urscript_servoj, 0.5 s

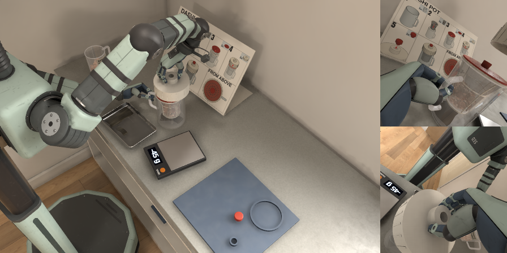R joints 127 13 20 71 16 -88 -155, 496 -187 277, 0 1 -100, -85 53 0, 35, tips 12 16 104, 18 62 105, 3 64 106, -11 57 102. L joints 27 27 109 93 -16 7 -59, 492 -71 104, 14 -98 -17, -99 -14 0, 0, tips 12 -37 102, 18 -41 105, 3 -40 102, -11 -46 101. Torso joints 778. Base. Camera -142 -815 1130, 47 40 -78, 65 -76 0
servoj([2.2078, 0.2300, 0.3497, 1.2364, 0.2713, -1.5373, -2.7086]) # right
rq_move(145) # right
set_thumb([0.012, 0.016, 0.104]) # right
set_index([0.018, 0.062, 0.105]) # right
set_middle([0.003, 0.064, 0.106]) # right
set_ring([-0.011, 0.057, 0.102]) # right
servoj([0.4772, 0.4729, 1.9004, 1.6215, -0.2837, 0.1240, -1.0318]) # left
rq_move(255) # left
set_thumb([0.012, -0.037, 0.102]) # left
set_index([0.018, -0.041, 0.105]) # left
set_middle([0.003, -0.040, 0.102]) # left
set_ring([-0.011, -0.046, 0.101]) # left
set_torso([0.778])
set_base([0.000, 0.000, 0.0000])

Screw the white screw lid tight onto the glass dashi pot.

servoj([2.0834, -0.0166, 0.3671, 1.0064, -0.0165, -1.6803, -2.6126]) # right
rq_move(191) # right
set_thumb([0.016, 0.061, 0.080]) # right
set_index([0.017, 0.033, 0.094]) # right
set_middle([0.004, 0.046, 0.099]) # right
set_ring([-0.010, 0.052, 0.101]) # right
servoj([0.4772, 0.4774, 1.9001, 1.6285, -0.2820, 0.1301, -1.0326]) # left
set_thumb([0.021, -0.073, 0.076]) # left
set_index([0.015, -0.014, 0.087]) # left
set_middle([0.004, -0.033, 0.098]) # left
set_ring([-0.010, -0.039, 0.097]) # left
